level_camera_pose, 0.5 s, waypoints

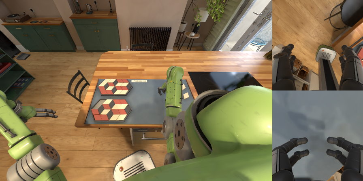R 227 653 433, -1 100 0, 50 0 -86, 46, tips 18 -31 131, 18 31 130, -18 31 131, -18 -31 131. L -544 561 198, 0 100 0, 75 0 67, 126, tips 18 74 147, 18 -74 147, -18 -74 147, -18 74 147. Base. Head -25 53. Camera 715, 0 80 61, 100 0 0
R557663358499600500550500414046t500500500i500500500m500500500r500500500 L364640299500600500575500567126t500500500i500500500m500500500r500500500 B500500500 E500500

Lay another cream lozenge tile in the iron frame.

R602668368500600500578500438046t500499500
